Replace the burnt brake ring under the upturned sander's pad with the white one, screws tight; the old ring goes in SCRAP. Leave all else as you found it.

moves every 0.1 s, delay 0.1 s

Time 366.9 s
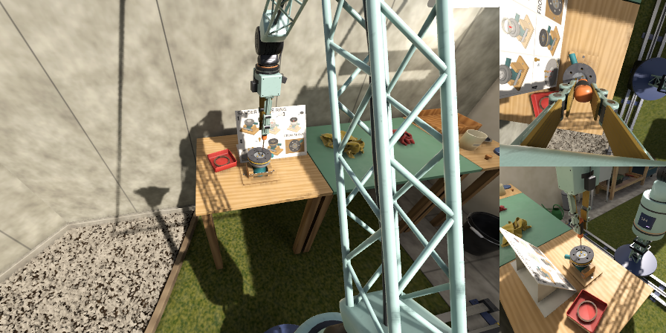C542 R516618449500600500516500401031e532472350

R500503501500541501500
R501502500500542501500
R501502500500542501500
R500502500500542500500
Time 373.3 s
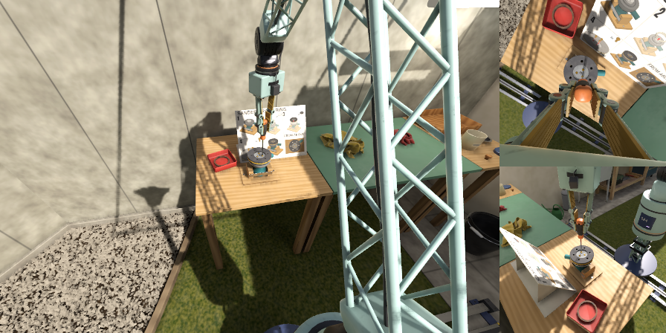C542 R516618450500600500583500555031e532472350

R500503499500526501500
hold
hold
hold
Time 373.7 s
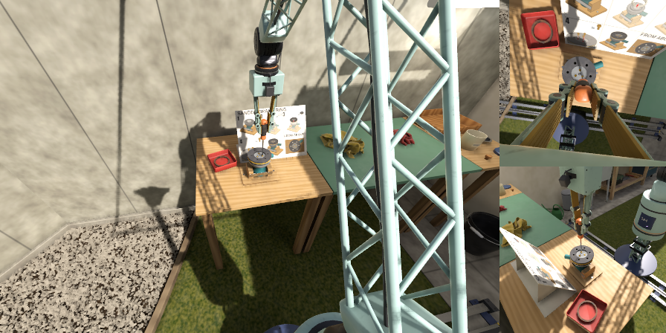C542 R516618449501600500598499522031e532472350

hold
R500503500500517501500
R500503500500529501500
R500503500500522501500
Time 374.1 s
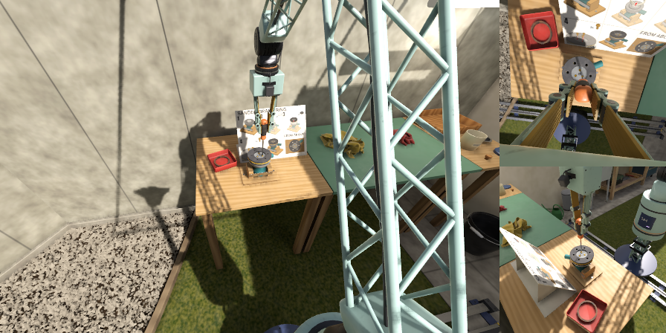C542 R516618449501600500599499514031e532472350

hold
R500503500500504501500
hold
hold
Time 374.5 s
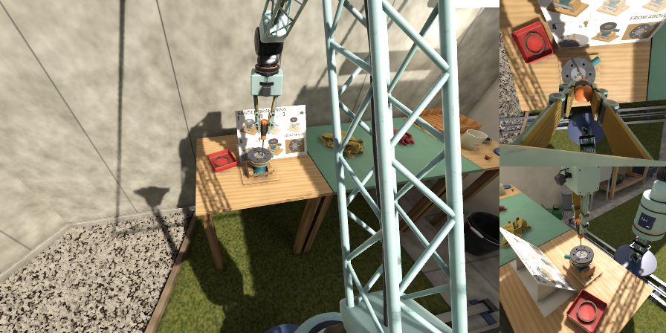C542 R516618449500600500600500496031e532472350

R499502500500498500500
R499501500500495500500
R499496500500496500500
R500491500500498501500
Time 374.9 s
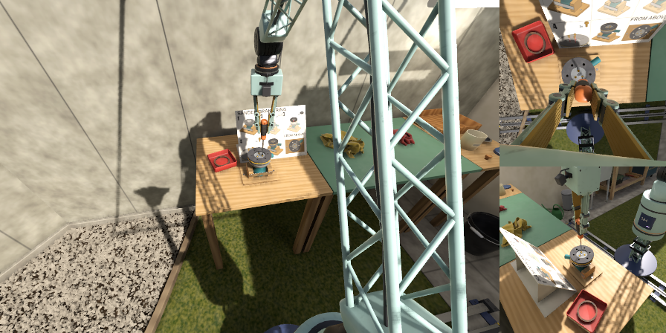C542 R516618449501600500600499499031e532472350

R500486499
R501485501498500501500
R505483500494503504500
R510482497490507508500
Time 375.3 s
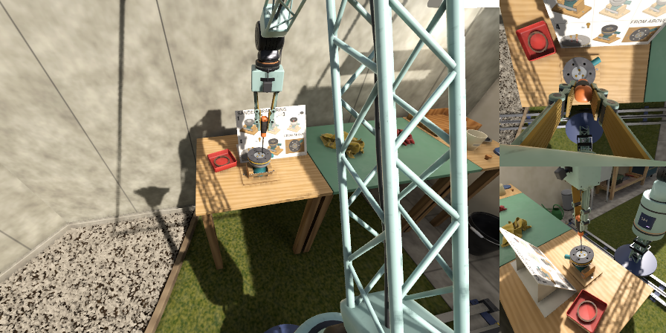C542 R516613449500600500600500500031e533471348

R516486495484511513500
R519491495479515517500
R522497495477517520500
R523499494477518522500
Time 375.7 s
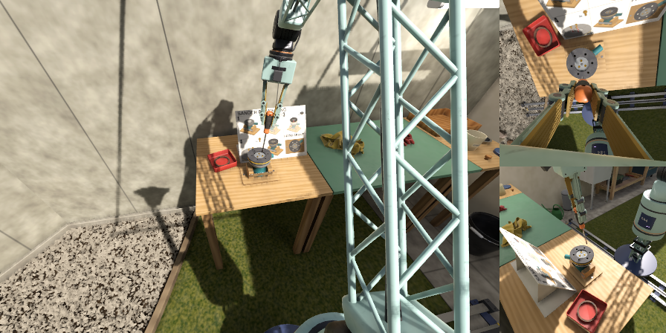C542 R521607447483597482598514484031e542476355

R523502495478519522500
R523505495479520522500
R523506494480521522500
R523507493482523522500
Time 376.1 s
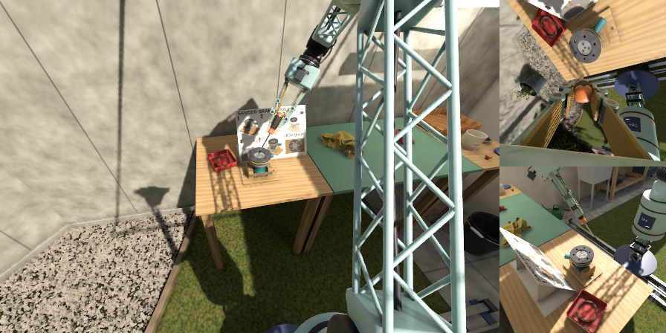C542 R531607445450579464582530452031e562489369

R523510494484524521500
R523514494485524521500
R523516495486525520500
R524519495487526519500
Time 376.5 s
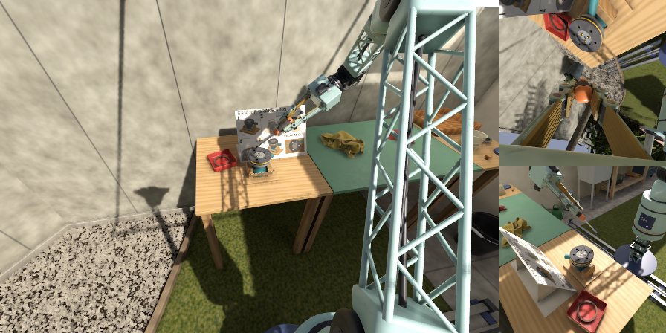C542 R540611443419551471550536421031e583499374

R524520494488527517500
R524522495489528515500
R523527495490528514500
R524529495491528512500
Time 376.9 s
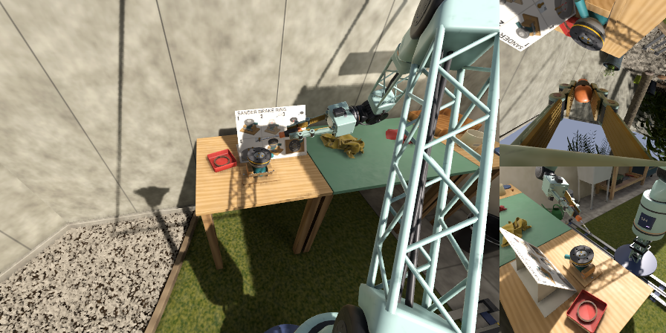C542 R550619441403524501506528404031e602506373

R524531495491529510500
R524532495491529508500
R523537495492530507500
R523540495492530506500
